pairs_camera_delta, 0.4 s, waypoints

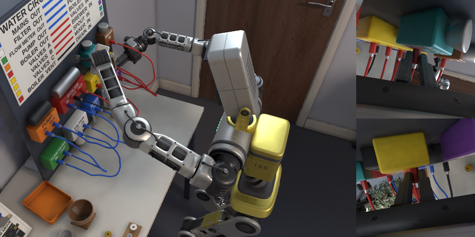R -274 -235 1604, -71 67 -23, 11 42 90, 13. L -315 -229 1430, -26 -14 96, 26 -96 -7, 13. Base. Camera 1265, 2 -66 -75

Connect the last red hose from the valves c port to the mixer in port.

R: position x=+1 y=+0 z=+0 grip=+15 | L: position x=+2 y=+1 z=-1 rotation rx=+0.0 ry=+0.2 rz=+0.2 grip=+15 | base forward=+1 left=+0 turn_left=+0.0
